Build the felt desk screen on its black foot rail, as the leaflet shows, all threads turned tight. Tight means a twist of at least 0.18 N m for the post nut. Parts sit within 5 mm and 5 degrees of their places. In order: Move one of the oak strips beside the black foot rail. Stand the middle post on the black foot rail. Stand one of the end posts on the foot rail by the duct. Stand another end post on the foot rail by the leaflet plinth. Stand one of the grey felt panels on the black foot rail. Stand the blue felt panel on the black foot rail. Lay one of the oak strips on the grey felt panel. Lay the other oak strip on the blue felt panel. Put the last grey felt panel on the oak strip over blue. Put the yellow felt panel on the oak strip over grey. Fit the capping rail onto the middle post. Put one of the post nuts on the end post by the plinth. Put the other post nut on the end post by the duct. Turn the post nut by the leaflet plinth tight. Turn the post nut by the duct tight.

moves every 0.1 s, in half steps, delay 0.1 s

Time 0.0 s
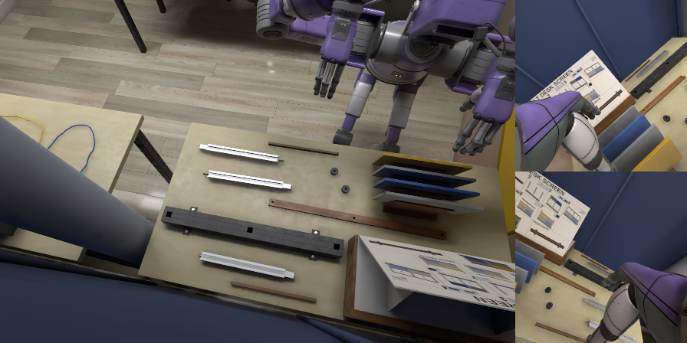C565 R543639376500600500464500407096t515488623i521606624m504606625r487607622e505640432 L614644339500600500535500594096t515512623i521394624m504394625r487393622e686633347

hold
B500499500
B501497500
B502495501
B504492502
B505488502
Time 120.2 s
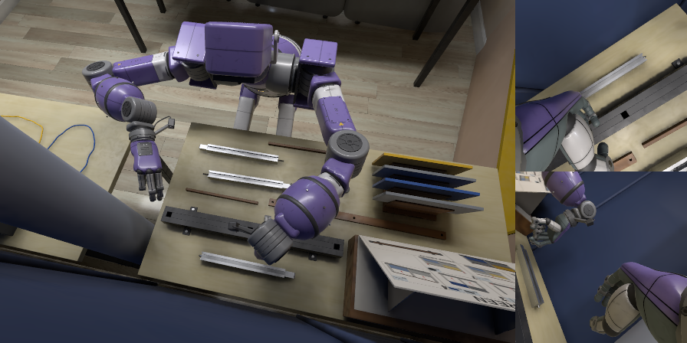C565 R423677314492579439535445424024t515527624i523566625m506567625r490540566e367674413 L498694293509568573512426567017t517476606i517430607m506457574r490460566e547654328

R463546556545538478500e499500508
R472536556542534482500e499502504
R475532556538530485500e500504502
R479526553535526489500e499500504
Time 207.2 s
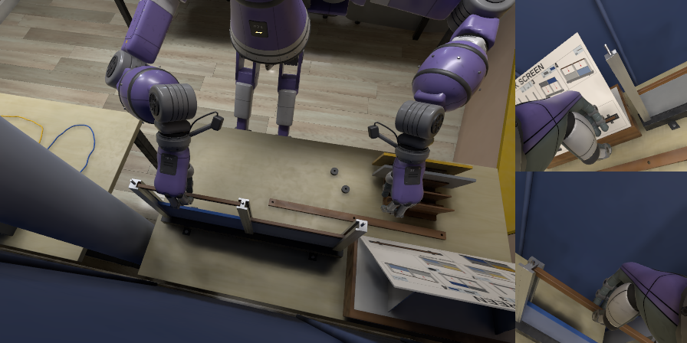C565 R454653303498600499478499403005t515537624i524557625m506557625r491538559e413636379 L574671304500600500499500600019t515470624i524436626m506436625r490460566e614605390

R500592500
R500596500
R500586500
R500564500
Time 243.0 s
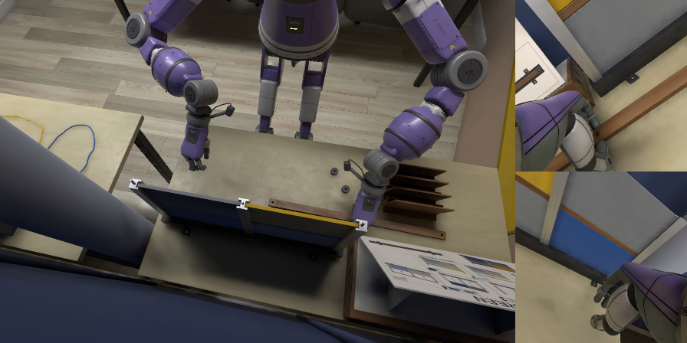C565 R450696347500600500462500407019t515530624i524564625m507564625r491540566e411647428 L567725307500600499522500598012t517473606i518435607m506457574r490460566e620640377

Lt500501500i500500501
Lt501494498i501507498m500500499r500500499
Lt502487495i503513494m500500497r500500497
L500500502t502483492i503516491
L500486502t501486494i502514493m500500497r500500497
L500466502t501486494m500500497r500500497
L496438500498500502500t501487494i503513494m500500497
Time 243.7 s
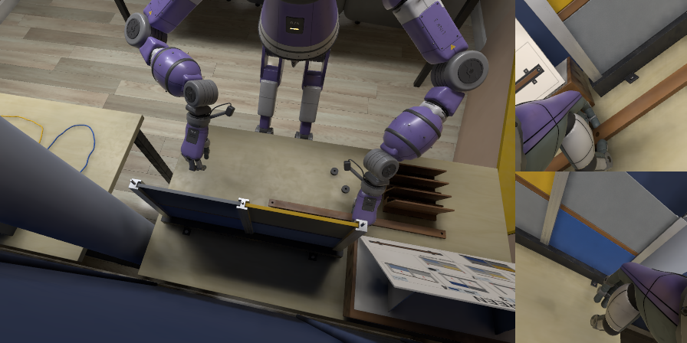C565 R450696347500600500462500407019t515530624i524564625m507564625r491540566e411647428 L567724307501600500522500598009t518471606i518436607m506457571r490460563e620640377

L491420505496500502500t500489495i502512495m500500497r500500497
L479408510496500500500t500491495i502511495m500500497r500499497e524460501
L466402516496498500500t500492496i501509496m500500497e518462496
L452406520t501493497i502508496m500500497r500499497
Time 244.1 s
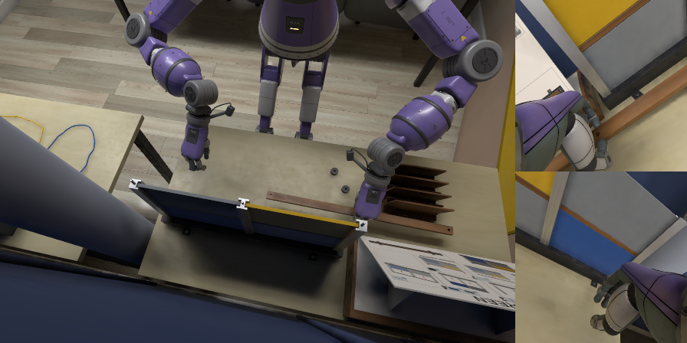C565 R450696347500600500462500407019t515530624i524564625m507564625r491540566e411647428 L565709308500600498522503598009t517471607i518436608m506457567r490459559e625633378

L444414520t500495498i501507497r500499498
L434416518502500500500m500499498
L427422516504500500500t500496498i501506497r500499499
L423424511r500499499
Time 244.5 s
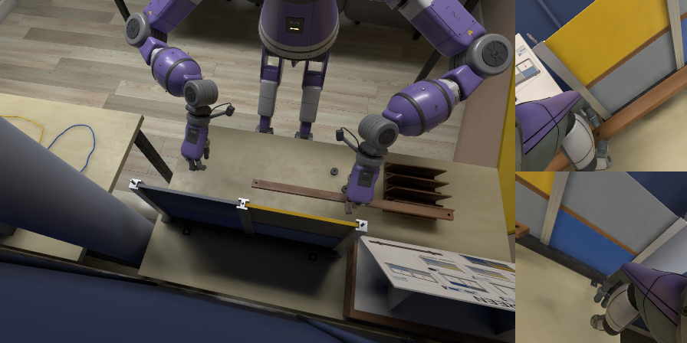C565 R450696347500600500462500407019t515530624i524564625m507564625r491540566e411647428 L554690312499600497521503598009t517471607i518436608m506457564r490458557e624629375

L422426505t500497498i501505498m500499499e450492449
L421428499502500500500
L419428495
L416430491502500500500m500500501r500500501
